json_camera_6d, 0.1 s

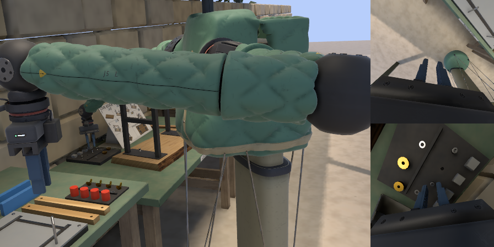R -568 130 2287, 14 99 9, -92 16 -36, 22. L -257 106 676, 6 96 27, -7 -27 96, 22. Base. Camera 1491, -6 -96 -27
{"right": {"position": [-0.568, 0.130, 2.287], "rotation": [0.369, 0.032, -0.929, -0.919, 0.159, -0.360], "gripper": 0.022}, "left": {"position": [-0.257, 0.106, 0.676], "rotation": [-0.996, 0.077, -0.055, -0.073, -0.267, 0.961], "gripper": 0.022}, "base": [0.000, 0.000, 0.000]}

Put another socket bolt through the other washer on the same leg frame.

{"right": {"position": [-0.567, 0.147, 2.293], "rotation": [0.369, 0.031, -0.929, -0.919, 0.161, -0.360], "gripper": 0.022}, "left": {"position": [-0.258, 0.106, 0.677], "rotation": [-0.996, 0.076, -0.055, -0.073, -0.267, 0.961], "gripper": 0.022}, "base": [0.000, 0.000, 0.000]}
